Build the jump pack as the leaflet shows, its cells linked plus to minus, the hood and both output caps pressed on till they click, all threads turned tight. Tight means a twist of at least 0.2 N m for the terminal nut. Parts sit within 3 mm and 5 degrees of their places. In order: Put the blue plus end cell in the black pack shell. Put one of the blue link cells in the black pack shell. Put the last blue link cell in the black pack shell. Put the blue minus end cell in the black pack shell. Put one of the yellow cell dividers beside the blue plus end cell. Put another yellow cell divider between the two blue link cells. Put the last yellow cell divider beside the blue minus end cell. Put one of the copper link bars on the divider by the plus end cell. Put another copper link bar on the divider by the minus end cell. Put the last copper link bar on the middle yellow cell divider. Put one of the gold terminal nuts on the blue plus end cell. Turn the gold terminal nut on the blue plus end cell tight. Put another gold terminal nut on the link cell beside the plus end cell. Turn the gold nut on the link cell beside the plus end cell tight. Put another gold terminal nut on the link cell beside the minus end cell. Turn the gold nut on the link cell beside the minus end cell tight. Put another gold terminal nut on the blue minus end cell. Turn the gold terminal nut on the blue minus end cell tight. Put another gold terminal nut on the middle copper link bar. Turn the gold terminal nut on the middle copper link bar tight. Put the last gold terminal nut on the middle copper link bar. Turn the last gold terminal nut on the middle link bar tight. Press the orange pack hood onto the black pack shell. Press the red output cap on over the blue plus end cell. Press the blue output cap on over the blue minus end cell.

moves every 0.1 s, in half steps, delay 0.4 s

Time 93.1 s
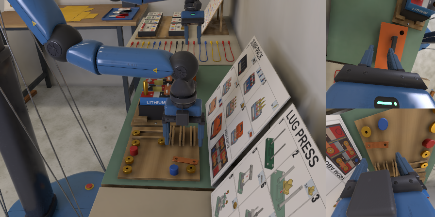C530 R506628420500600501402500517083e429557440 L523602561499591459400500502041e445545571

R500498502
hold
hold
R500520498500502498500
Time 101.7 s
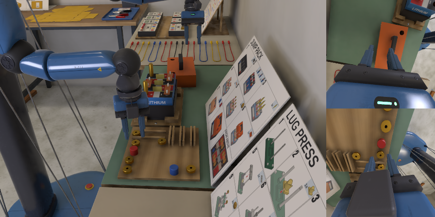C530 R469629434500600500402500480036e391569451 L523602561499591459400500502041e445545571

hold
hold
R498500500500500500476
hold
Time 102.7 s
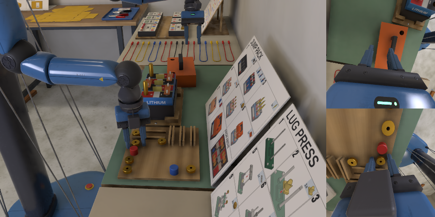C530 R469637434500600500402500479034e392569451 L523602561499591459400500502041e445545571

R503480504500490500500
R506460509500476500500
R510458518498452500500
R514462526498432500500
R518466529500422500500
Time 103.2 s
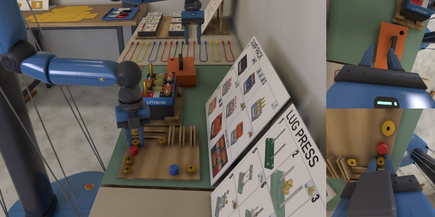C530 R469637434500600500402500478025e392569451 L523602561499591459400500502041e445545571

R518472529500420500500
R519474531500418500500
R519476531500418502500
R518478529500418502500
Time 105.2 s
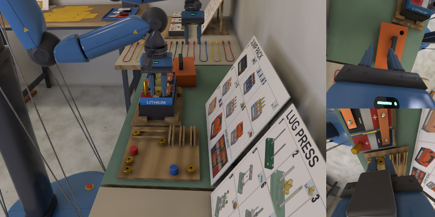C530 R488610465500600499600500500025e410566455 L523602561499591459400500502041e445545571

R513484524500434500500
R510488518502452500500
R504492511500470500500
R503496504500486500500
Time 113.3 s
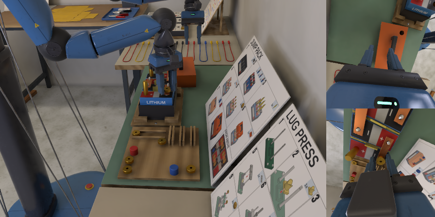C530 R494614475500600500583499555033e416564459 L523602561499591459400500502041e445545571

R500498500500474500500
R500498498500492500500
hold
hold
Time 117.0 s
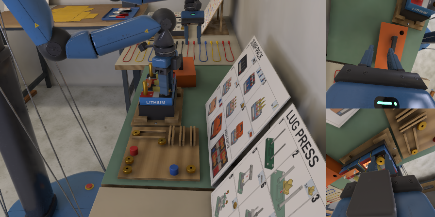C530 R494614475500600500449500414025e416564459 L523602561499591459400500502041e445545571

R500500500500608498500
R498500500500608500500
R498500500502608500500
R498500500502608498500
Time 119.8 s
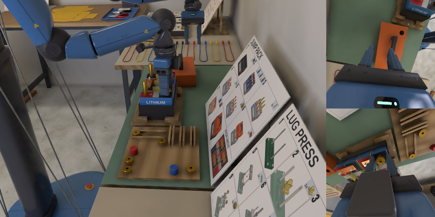C530 R494614475500600500472500404033e416564458 L523602561499591459400500502041e445545571

R498500500498392500500
R498500500498392500500
R500500500500394500500
R500500500500394500500
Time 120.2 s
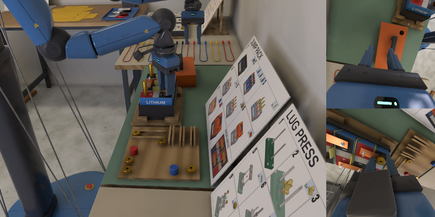C530 R494614475500600500559500419033e416564459 L523602561499591459400500502041e445545571

R500498500500394500500
R500498500500394500500
R500498498500392500500
R500500498500392500500
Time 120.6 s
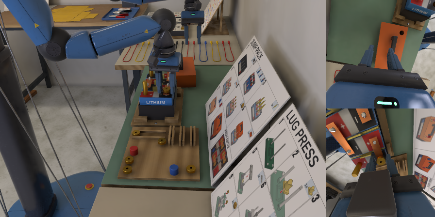C530 R494614475500600500597500478033e416564459 L523602561499591459400500502041e445545571

R500500500500394500500
R500500500500394500500
R498500500500400500480
R498500500500434498500
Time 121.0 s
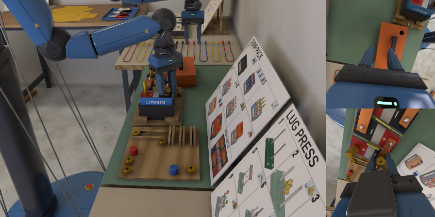C530 R494614475500600500577500564033e416564459 L523602561499591459400500502041e445545571

R500498500500472498500
R500498500
hold
hold
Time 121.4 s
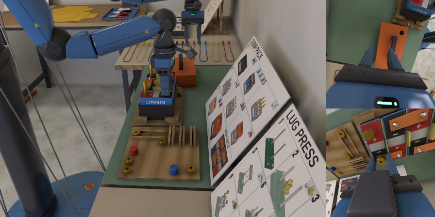C530 R494614475500600500519500598033e416564459 L523602561499591459400500502041e445545571

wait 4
R500500500
hold
hold
R500500500500546500500
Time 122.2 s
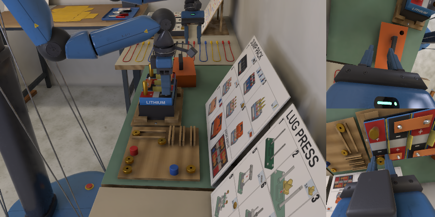C530 R494614475501600500507500600025e416564459 L523602561499591459400500502041e445545571

R500500500500590500500
R500500500500606500500
R500500500500608500500
R500500500502608500500
R500500500502606500500
R500500500502606500500
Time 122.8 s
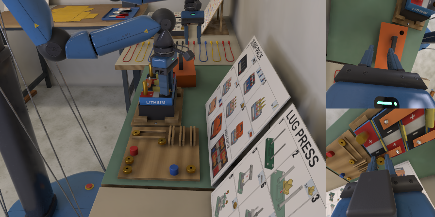C530 R494614475501600500548500588025e416564459 L523602561499591459400500502041e445545571

R500500500500608500500
R500500500500608500500
R500500500500608500500
R500500500500608500500
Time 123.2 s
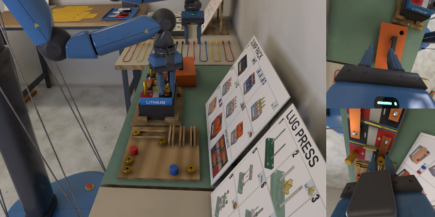C530 R494614475500600500597500525025e416564459 L523602561499591459400500502041e445545571

R500500500500608500500
R500500500502608500500
R500500500502606498500
R500500500500606500500
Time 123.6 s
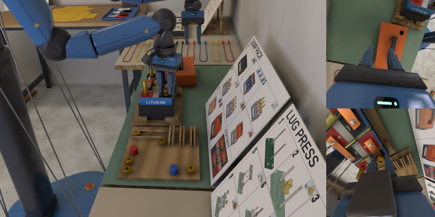C530 R494614475500600500584500446025e416564459 L523602561499591459400500502041e445545571

R500500500500608500500
R500500500500608500500
R500500500500608500500
R500500500500608500500
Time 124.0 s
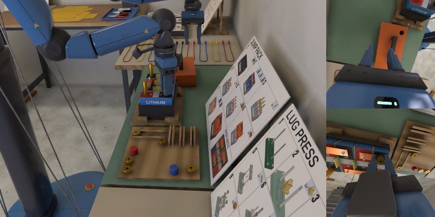C530 R494614475501600500519500402025e416564459 L523602561499591459400500502041e445545571

R500500500500606500500
R500500500500606500500
R500500500502608500500
R500500500502608498500
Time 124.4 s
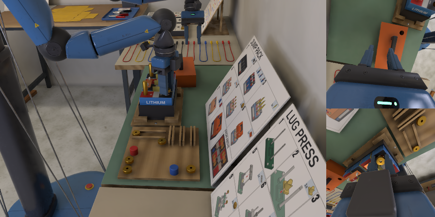C530 R494614475500600500441500419025e416564459 L523602561499591459400500502041e445545571

R500500500500608498500
R500500500500608500500
R500500500500608500500
R500500500500608500500
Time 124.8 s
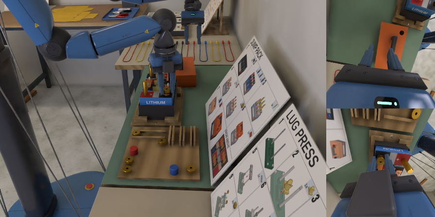C530 R494614475500600500401500488025e416564459 L523602561499591459400500502041e445545571

R500500500500600500510
R500500500500562500508
hold
hold
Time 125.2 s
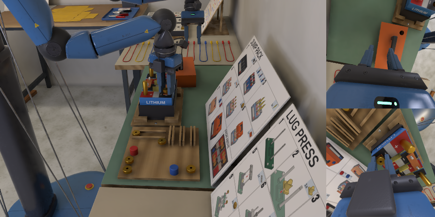C530 R494614475500600500423500564025e416564459 L523602561499591459400500502041e445545571

R500498500500492500500
R500498500500458500500
R500500500500420500500
R500500500500402500500
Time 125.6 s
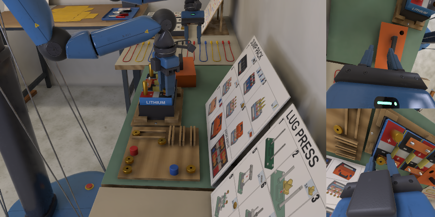C530 R494614475500600500452500588035e416564459 L523602561499591459400500502041e445545571

R500500500500400500500
R500498500500400500500
R498500500500398500500
R498500500500398500500
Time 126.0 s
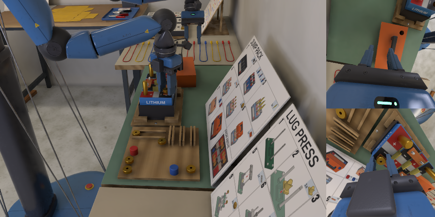C530 R494614475500600500421500562033e416564459 L523602561499591459400500502041e445545571

R498500500500400500500
R500498500500400500500
R500498498500398500500
R500500498500398500500
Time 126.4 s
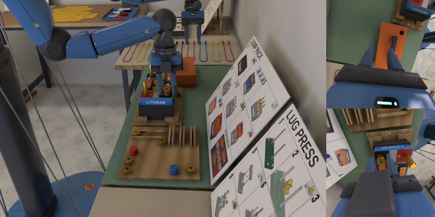C530 R494614475500600500400500499033e416564459 L523602561499591459400500502041e445545571

R500500500500400500500
R500500500500400500500
R500500500498400500500
R498500500498400500500
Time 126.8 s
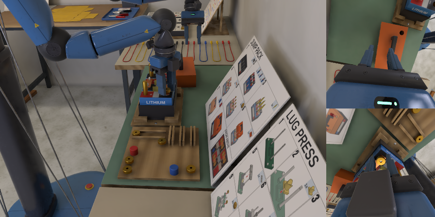C530 R494614475500600500429500430033e416564459 L523602561499591459400500502041e445545571

R498498500500398500500
R500498500500398500500
R500500500500400500500
R500500500500400500500
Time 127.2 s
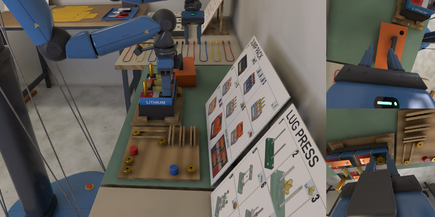C530 R494614475500600500506500400033e416564459 L523602561499591459400500502041e445545571

R500500500500400500500
R500498500500400500500
R500498500500406500480
R500500500500438500500
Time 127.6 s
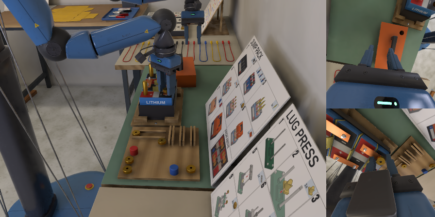C530 R494614475500600500574500433033e416564459 L523602561499591459400500502041e445545571

R498500500500474500500
R498500500500492498500
hold
R500500500
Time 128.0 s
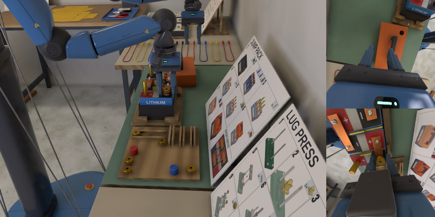C530 R494614475500600500600500497033e416564459 L523602561499591459400500502041e445545571

hold
hold
hold
R500500500500546500500
R500500500500592500500
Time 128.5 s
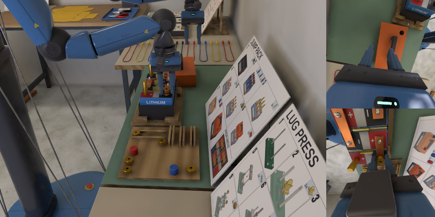C530 R494614475501600500600499504025e416564459 L523602561499591459400500502041e445545571

R500500500500606500500
R500500500500608500500
R500500500500608500500
R500500500500606500500
R500500500502608500500
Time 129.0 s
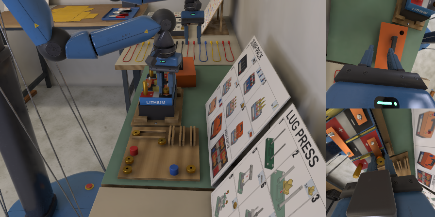C530 R494614475501600500592499461025e416564459 L523602561499591459400500502041e445545571

R500500500502608500500
R500500500500608500500
R500500500500608500500
R500500500502606500500
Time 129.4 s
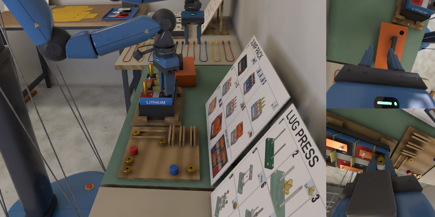C530 R494614475500600499534499406025e416564459 L523602561499591459400500502041e445545571

R500500500502608500500
R500500500502608500500
R500500500500608500500
R500500500500608500500
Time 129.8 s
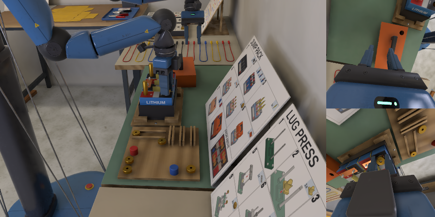C530 R494614475500600499455500411025e416564459 L523602561499591459400500502041e445545571

R500500500500604498500
R500500500500586498500
R500500500500564500500
R500500500500542500500
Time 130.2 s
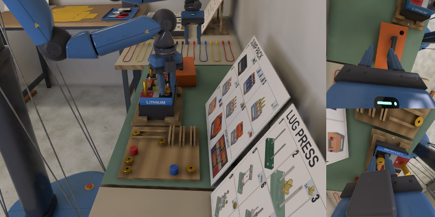C530 R494614475500600500404500471025e416564459 L523602561499591459400500502041e445545571

R500500500500526500500
R500500500500514500500
hold
hold
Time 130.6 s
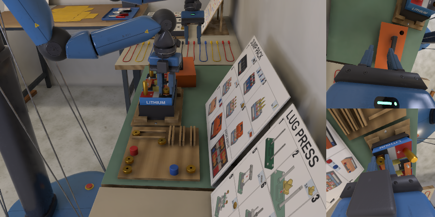C530 R494614475500600500404500528025e416564459 L523602562499591459400500502041e445545571

R500498500500502500510
R500498500500502500509
hold
hold
hold
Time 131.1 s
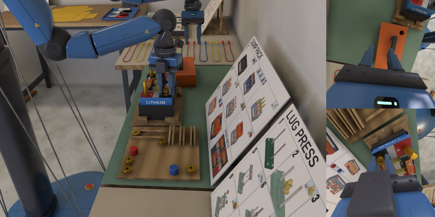C530 R494614475500600500407500536024e416564459 L523602561499591459400500502041e445545571

hold
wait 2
R496480493500498500500
R490466484500494500500
R477480456500482500500
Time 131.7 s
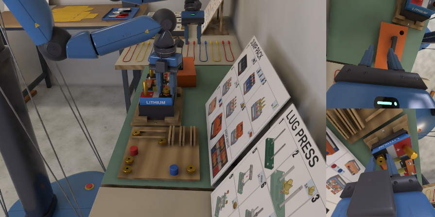C530 R494614475500600499407500537033e416564459 L523602561499591459400500502041e445545571

R464506426500472500503
R459522412500470500500
R459528411500468500500
R459530411500468500500
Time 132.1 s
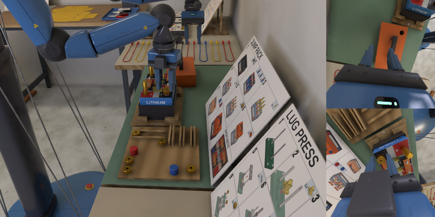C530 R493610473500600500406500535033e416564458 L523603562499591459400500502041e445545571

R459532412500468500500
R460532414498468500500
R460532414498468500500
R457532413498468500500
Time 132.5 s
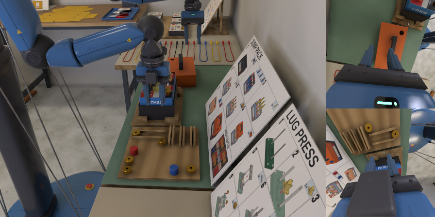C530 R484615453500600500400500510036e406567453 L523602561499591459400500502041e445545571

R459532412498468500500
R463530420498470500500
R467526429498474500500
R475520450498482500500
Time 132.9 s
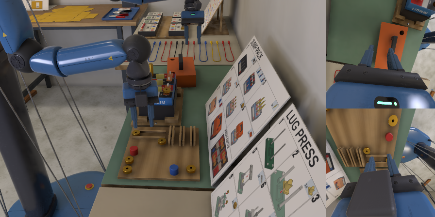C530 R476621436500600500401500489036e398568450 L523602562499591459400500502041e445545571

R486512470500490500500
R493504487500494500500
R499500496
hold
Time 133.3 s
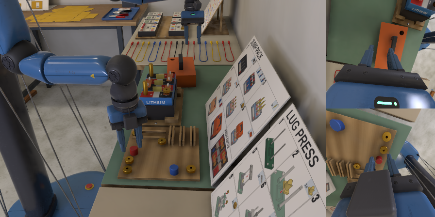C530 R468628417500600500406500465036e394569449 L523602561499591459400500502041e445545571

hold
R500518500498502500500
R500536500
R500538500
R500530500
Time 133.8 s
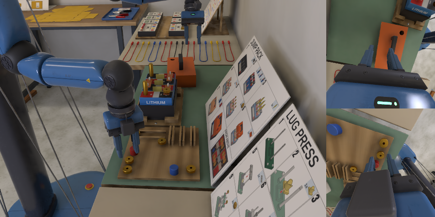C530 R466629415500600500408500462036e394569448 L523602562499591459400500502041e445545571

R500516500
hold
hold
R498500500500500500476
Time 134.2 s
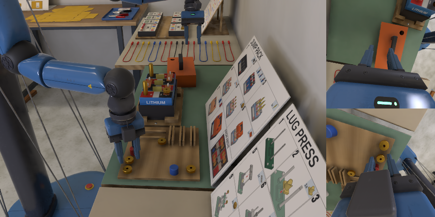C530 R466634415500600500407500462036e394569448 L523602561499591459400500502041e445545571

hold
hold
R500500500
hold
hold
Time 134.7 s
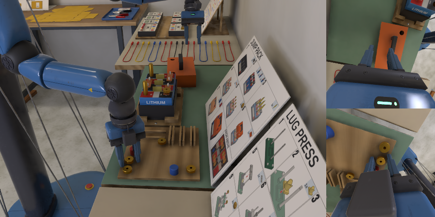C530 R466637415500600499407500462036e394569448 L523602561499591459400500502041e445545571

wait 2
R500476502500498500500
R504452507500490500500
R511440524500464500500
R515438542500438500500
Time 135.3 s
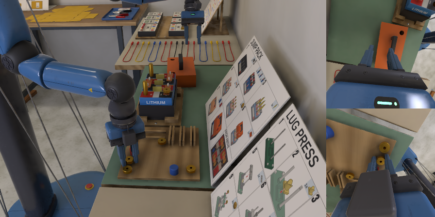C530 R466637415500600499407500462025e394569448 L523602561499591459400500502041e445545571

R519448551500424500500
R522462555500420502500
R524472554500418502500
R524478554500418500500
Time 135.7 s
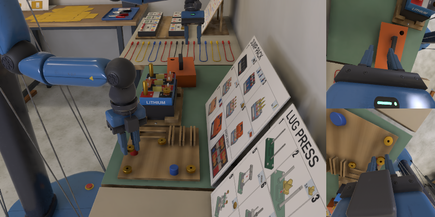C530 R468629417500600499413500451025e394569449 L523602561499591459400500502041e445545571

R522482555502418500500
R522482555502418500500
R521484553500418500500
R521486553500418500500
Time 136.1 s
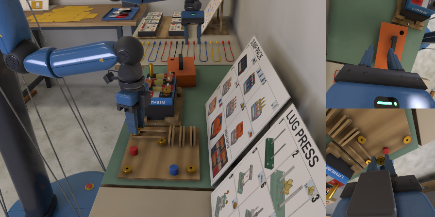C530 R472620429500600499456499410025e395569450 L523602562499591459400500502041e445545571

R522486555500418502500
R524484554500418502500
R522484555500418500500
R522486555500418500500
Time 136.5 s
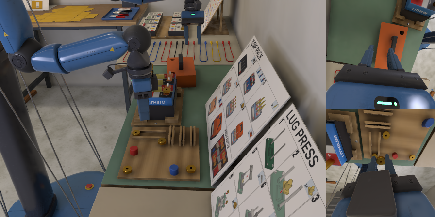C530 R477616442500600499525499403025e398568451 L523602561499591459400500502041e445545571

R522486555500418500500
R521484553500418500500
R521484553502418500500
R522484555502418500500
